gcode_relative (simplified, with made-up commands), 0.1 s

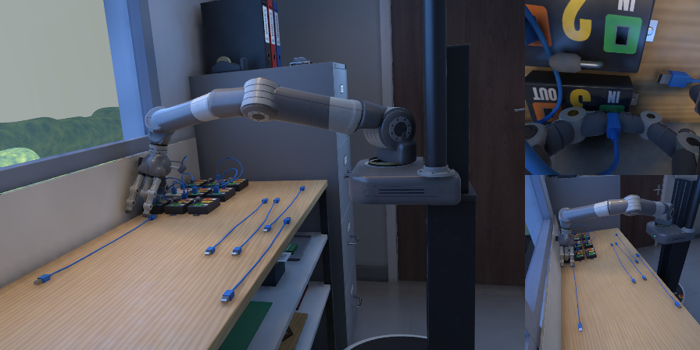R 829 107 30, 21 10 -97, -8 99 8, 5, tips 0 -15 155, 30 97 175, 0 13 159, -30 97 175. Base. Camera -11 1330 378, 33 -92 -19, -94 -32 -9

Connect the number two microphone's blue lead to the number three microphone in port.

G91 G1 X0.3 Y0.2 Z1.3 A0.0 B0.0 C0.0 S12.4
M100 (thumb) 0.0 -7.2 2.7
M100 (index) 0.0 5.0 -3.7
M100 (middle) 0.0 11.7 5.2
M100 (ring) 0.0 4.1 -2.8
